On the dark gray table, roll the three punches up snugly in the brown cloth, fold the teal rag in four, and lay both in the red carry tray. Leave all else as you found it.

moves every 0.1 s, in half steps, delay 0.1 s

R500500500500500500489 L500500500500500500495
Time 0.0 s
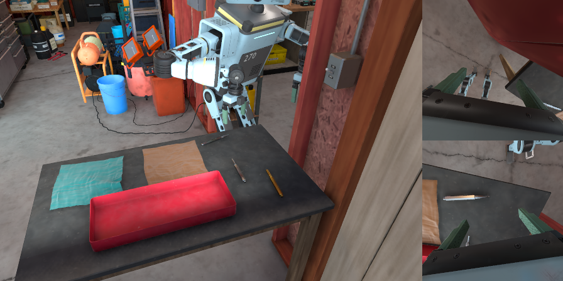C535 R529666533500600499573500568110e453604544 L611653558500600500427500431110e649610624

R503496499500492500500 L503500505500502500500
R510490495500478500500 L508498515500508500500
R517484493500470500500 L511496523500510500500
R521484494500468500487 L511496525500510500490
R523478493500458500500 L520494540500520500500e539486530
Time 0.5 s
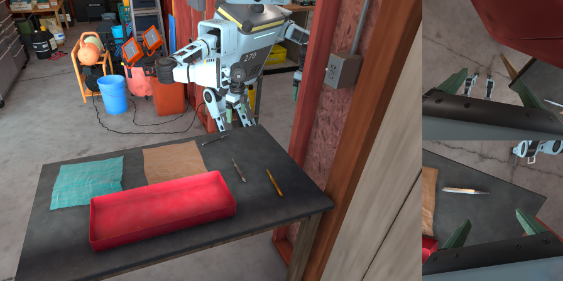C535 R532663531500600500559500581086e456613543 L613652562500600500423500436095e653611627

R531470489500440500487 L533490566500532500490e561476552
R536464487500430500500e547524473 L544486584500540500500e568482567
R539462485500426500487e546498469 L546486591502542501491
R539462485500426500500e544488468 L546486591502542501500e561480577
R537462485500426500487e544484470 L546484591500544500490e556468584
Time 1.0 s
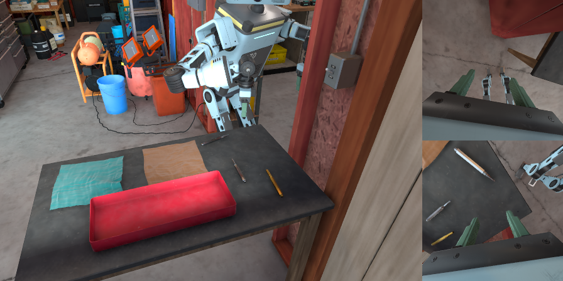C535 R541654528500600500499500600060e467618536 L624649584500600500406500467076e670606644

R539462485500428500500e543480472 L544486590500544500500e549478586
R539462485498428499489e545472473 L544484590502542501490
R536464487500430500500e540470475 L546486591502542501500
R532466485500436500500e536474480 L546484589503542499490
R522476491500456500500e525484487 L544486589503542499500
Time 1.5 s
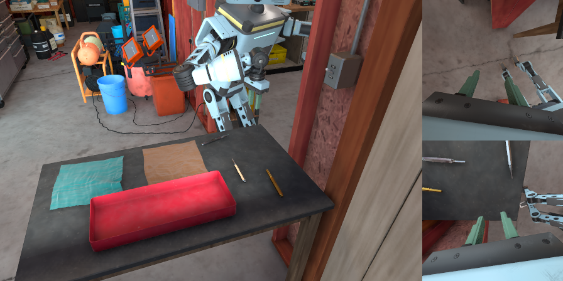C535 R551644524500600501438499579036e478612529 L636645608500600500400500507046e682602669

R509490497498480499500e510492495 L542486588500542500491
L542488590500542500500
L542486588500542500495
L538488576502536501500
L530490556502528501500
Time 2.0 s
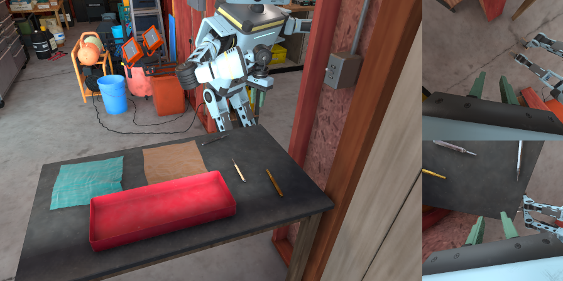C535 R552643524500600500432500573036e479611528 L648641632500600499410500544032e684601698

L516494533503516499500
L506498513501506498500
hold
hold
hold
B500499499
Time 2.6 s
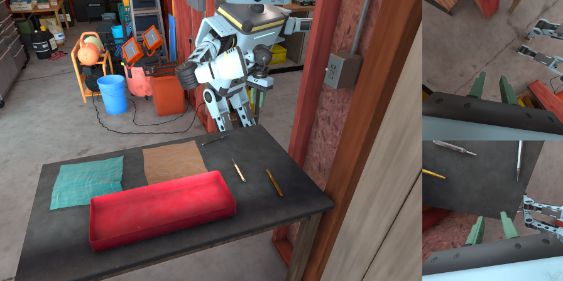C535 R552643524500600500432500573036e479611528 L650640636500600500414500550032e684600703

B500496498
B500493497
B500491496
B499489494
B499486493
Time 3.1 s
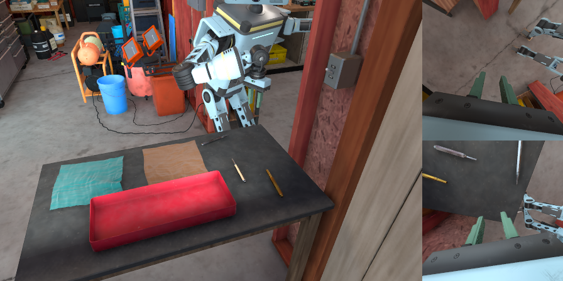C535 R547643521500600500433500574036e474611527 L647640632500600500414500551032e681600699

B499484492
B500481491
B500479489
B499477488
B499475488
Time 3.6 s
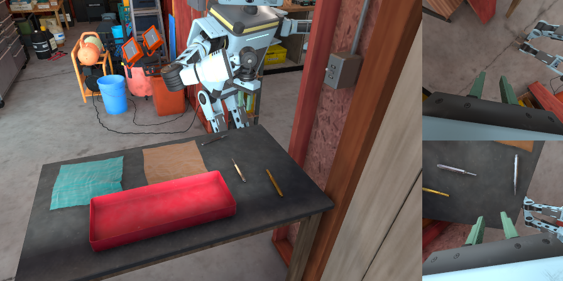C535 R534643514500600500436500577036e461611523 L638641621500600500416500554032e675600687

B499473487
B498471485
B498470484
B499468484
B499467484
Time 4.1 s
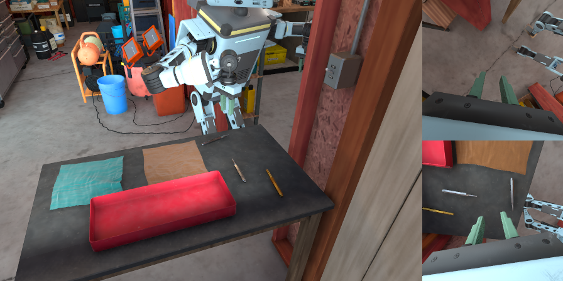C535 R514643505500600500440500580036e442611517 L623640606500600500419500559032e664600669

B498465483
B498464482
B498463481
B498462481
B499462481
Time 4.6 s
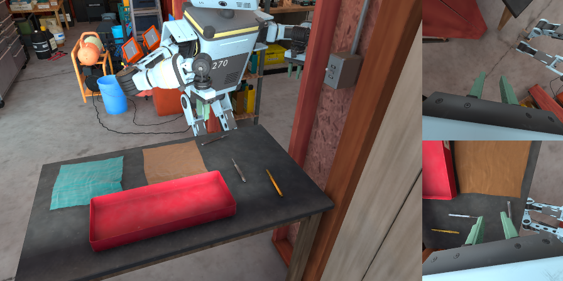C535 R488643495500600500446500584036e417611512 L604640588500600500424500565032e649600649

B499461480
B498460480
B498460480
B498460480
B498460480
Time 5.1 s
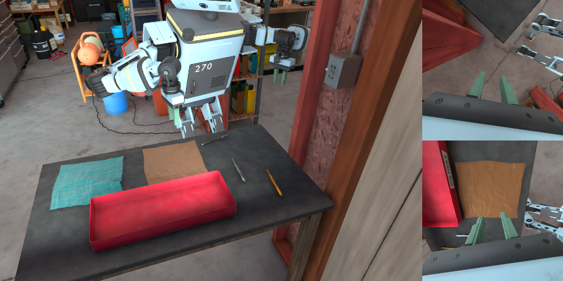C535 R459643486500600500452500588036e389611509 L582640570500600500429500570032e631600627

B498461480
B498461480
B498462481
B498462481
L500500500 B498463481
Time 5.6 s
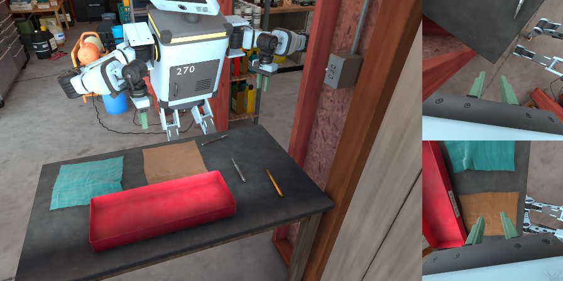C535 R430643480500600500459500591036e362611508 L559640554500600500434500575032e612600607

B498464482
B499465483
B499466483
B499468484
B499470485
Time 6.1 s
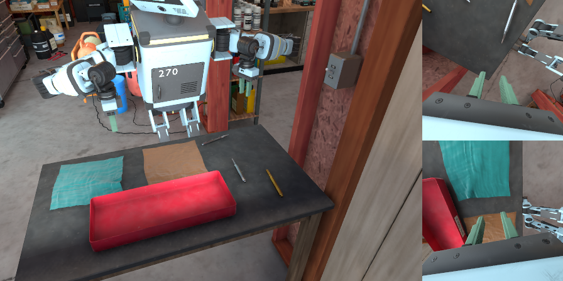C535 R404643475500600500465500594036e338611508 L537640541500600500439500579032e594600591

B499472486
B498473486
B498475487
B499477489
B500480490
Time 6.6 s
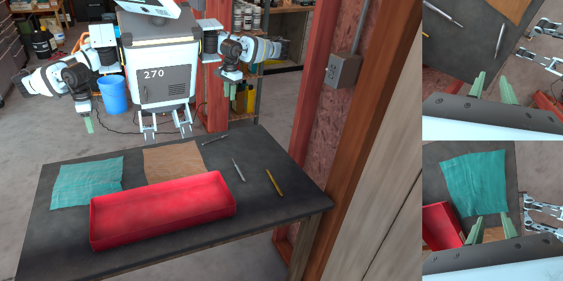C535 R383643474500600500470500595036e320611510 L520640533500600500443500582032e580600580

B500482491
B499484492
B499486493
B500488494
B500491495
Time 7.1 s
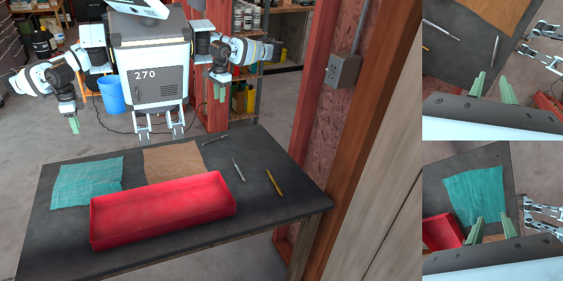C535 R372643473500600500473500596036e309611511 L510640529500600500446500584032e571600573

B500494497
B500496498
hold
hold
hold
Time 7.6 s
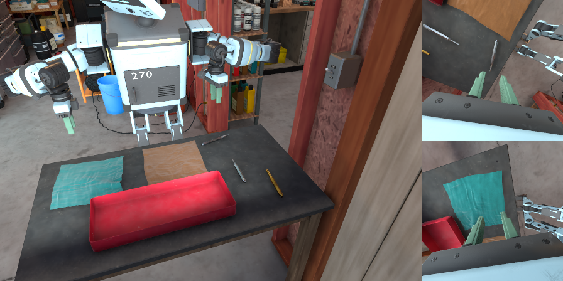C535 R369643473500600500473500596036e307611511 L508640527500600500446500584032e569600572

R500502500 L500502500
R500512500e503518499 L500512500e499524496
R500528500502500501500e504540495 L500526500502500501500e499550489
R500542500e505556491 L500540500e501568485
R500548500e503560492 L500548500e501574485
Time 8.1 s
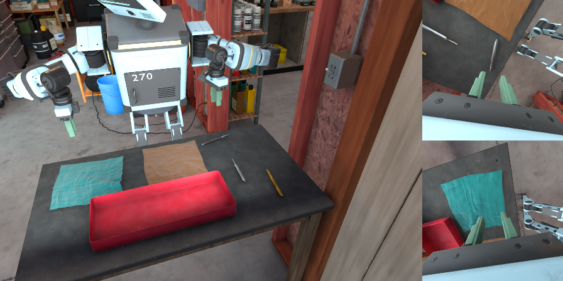C535 R369649473500600501473499596036e307618510 L508646527500600501446499584032e569609570

R500550500500500500500e502562494 L499552502500500500500e500574487
R500546500e501556496 L500546500e499568489
R500538500e501548496 L501536498e499556489
R500534500e501544496 L500536500e501550490
R500536500e502546494 L500536500e501550492
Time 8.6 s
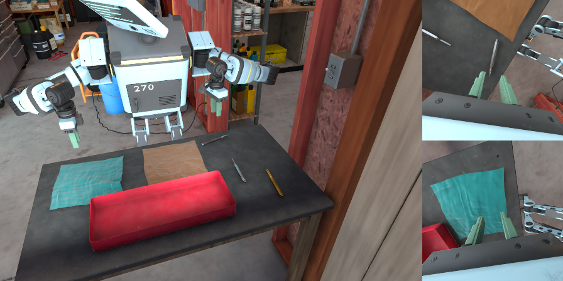C535 R369661473500600501473499596036e307633509 L508658527500600501446499584032e569627567

R500536500e501546496 L500538500e499552491
R500536500e501544498 L500536500e499548491
R500538500e501542498 L500538500e500548494
R500534500e501540498 L500534500e498546493
R500530500498500499500e501538498 L500532500e498544493
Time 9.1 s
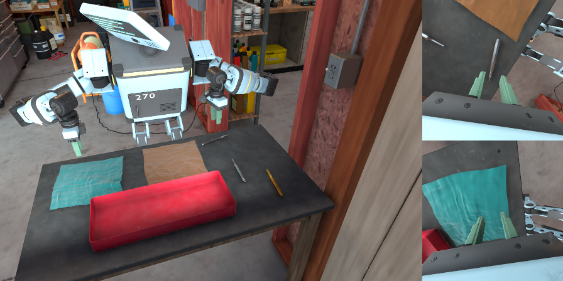C535 R369671473500600501473499596036e308645508 L508669527500600501446499584032e569641565

R500532500e501540498 L500532500498500499500e498544493
R500530500e502540494 L500528500e499544491
R500516500e504532493 L500516500e497536489
Le498518493
hold
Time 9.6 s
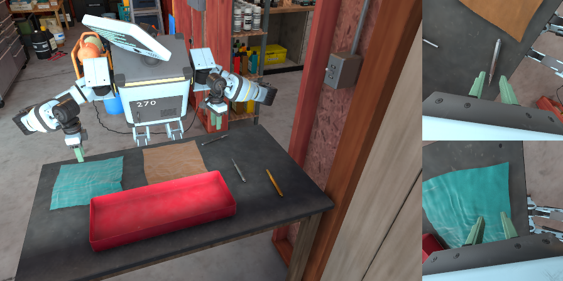C535 R369676473500600500473500596036e308653507 L508674527500600500446500584032e568650563

hold
hold
hold
L495520496e501500503
L489540494500498500500e503498505
L487544496500496500500e504496506
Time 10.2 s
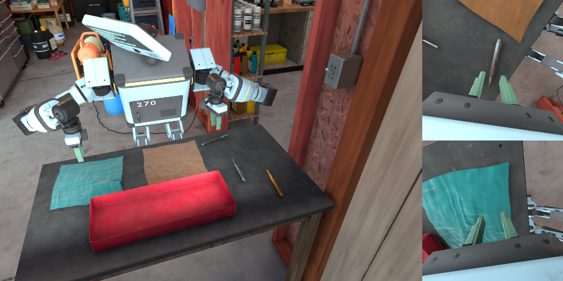C535 R369676473500600500473500596036e308653507 L507677527500600500446500584032e569650564

L489538496e501496503
L492524497e500498500
hold
hold
hold
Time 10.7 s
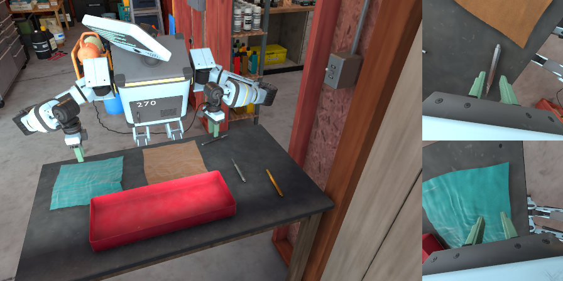C535 R369676473500600500473500596036e308653507 L505683526500600500445500583032e569649564

L502516501e505494510
L505530504e507492517
L504534506e505498516
L501532503
L500530500
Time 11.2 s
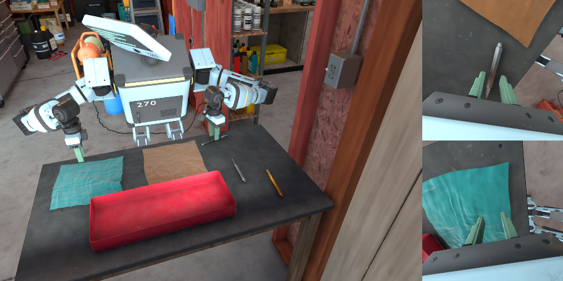C535 R369676473500600500473500596036e308653507 L506690527500600500445500583032e570649567

L500526500
L499516502
hold
hold
hold
L501506498
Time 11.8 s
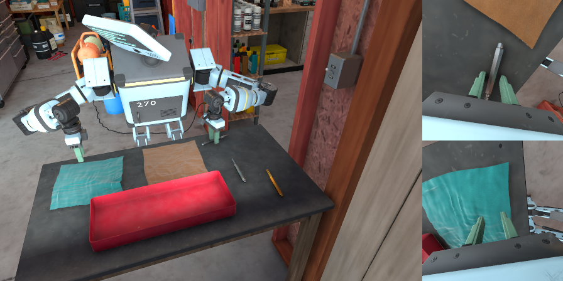C535 R369676473500600500473500596036e308653507 L506694527500600500445500583032e570651568

L501510498
L500508500
R501500498
hold
hold
L500504500500500500468
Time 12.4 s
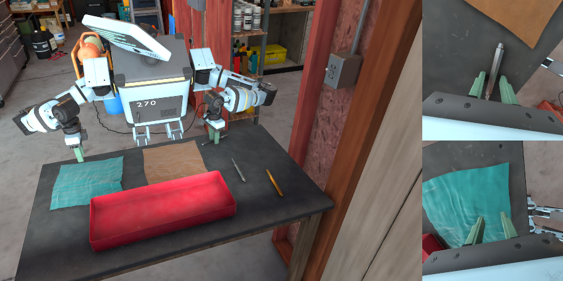C535 R369676473500600500473500596036e308653507 L506694527500600500445500583032e570651568

L500500500
hold
hold
hold
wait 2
L500476500
